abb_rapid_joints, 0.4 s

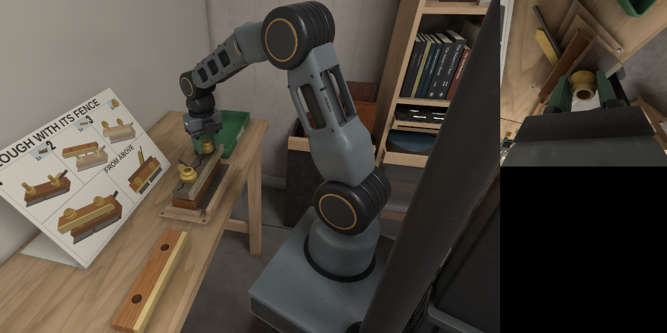R joints 9 22 101 0 57 -167, 509 -69 124, 0 0 -100, -37 -93 0, 42. Torso joints 476. Base. Camera -30 461 580, 47 -66 -59, -82 -57 -2
MoveAbsJ [8.7,22.5,100.6,0.1,57.0,-167.3], vmax, fine, tool0;
g_MoveTo 42.2;
Set_torso [475.7];
Set_base [0.0,0.0,0.0];

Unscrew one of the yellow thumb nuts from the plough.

MoveAbsJ [8.7,22.5,100.6,0.1,57.0,-166.1], vmax, fine, tool0;
g_MoveTo 52.2;
